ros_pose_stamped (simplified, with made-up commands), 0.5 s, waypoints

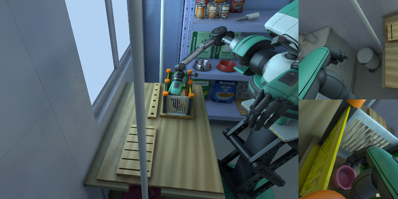R 347 -354 60, -1 1 -100, 56 83 0, 46, tips 15 13 124, 24 75 126, 7 75 125, -10 43 56, -22 42 51. L 349 199 418, 0 0 -100, -98 -18 0, 96, tips 15 12 123, 21 -106 124, 4 -106 125, -13 -107 122, -28 -104 102. Base. Camera 757 485 754, -21 -78 -59, -96 27 -1
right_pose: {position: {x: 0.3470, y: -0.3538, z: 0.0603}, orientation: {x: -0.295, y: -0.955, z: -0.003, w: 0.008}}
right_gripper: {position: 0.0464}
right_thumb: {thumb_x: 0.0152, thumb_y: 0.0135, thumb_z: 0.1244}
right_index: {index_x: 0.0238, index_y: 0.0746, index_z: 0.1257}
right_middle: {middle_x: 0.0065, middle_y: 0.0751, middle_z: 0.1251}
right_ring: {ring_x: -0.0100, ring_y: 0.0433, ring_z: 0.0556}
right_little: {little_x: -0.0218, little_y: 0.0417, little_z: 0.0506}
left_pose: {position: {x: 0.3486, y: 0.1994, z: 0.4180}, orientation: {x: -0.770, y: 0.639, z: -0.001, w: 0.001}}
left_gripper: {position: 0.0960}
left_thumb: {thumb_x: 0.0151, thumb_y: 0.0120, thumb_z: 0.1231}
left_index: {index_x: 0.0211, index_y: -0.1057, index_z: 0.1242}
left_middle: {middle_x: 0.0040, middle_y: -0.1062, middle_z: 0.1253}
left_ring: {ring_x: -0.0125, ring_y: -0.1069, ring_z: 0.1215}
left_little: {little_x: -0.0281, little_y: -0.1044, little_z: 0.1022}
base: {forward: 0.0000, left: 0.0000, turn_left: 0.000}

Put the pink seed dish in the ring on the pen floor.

right_pose: {position: {x: 0.3466, y: -0.3536, z: 0.0609}, orientation: {x: -0.295, y: -0.955, z: -0.002, w: 0.008}}
right_gripper: {position: 0.0511}
right_thumb: {thumb_x: 0.0148, thumb_y: 0.0108, thumb_z: 0.1244}
right_index: {index_x: 0.0240, index_y: 0.0774, index_z: 0.1256}
right_middle: {middle_x: 0.0065, middle_y: 0.0780, middle_z: 0.1252}
right_ring: {ring_x: -0.0101, ring_y: 0.0436, ring_z: 0.0556}
right_little: {little_x: -0.0210, little_y: 0.0409, little_z: 0.0510}
left_pose: {position: {x: 0.3486, y: 0.1995, z: 0.4180}, orientation: {x: -0.770, y: 0.639, z: -0.001, w: 0.001}}
base: {forward: -0.0001, left: -0.0001, turn_left: 0.000}
